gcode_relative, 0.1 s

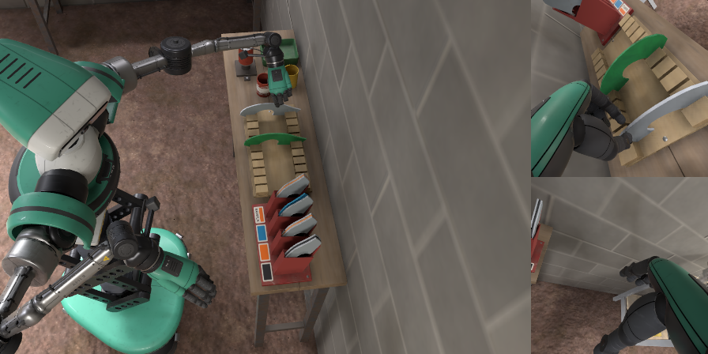R 368 -332 1248, 0 0 -100, 98 -21 0, 96, tips 15 -12 123, 21 106 124, 4 106 125, -13 107 122, -28 104 102. L 554 476 913, 15 4 -99, -19 98 1, 5, tips 15 -32 124, 16 -62 126, 7 -43 74, -10 -40 66, -21 -39 59. Base. Camera 524 -739 2384, 0 52 -85, 100 5 4

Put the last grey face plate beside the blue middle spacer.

T2 G91 G1 X-0.4 Y0.4 Z-3.1 A0.0 B0.0 C0.0 S5.6
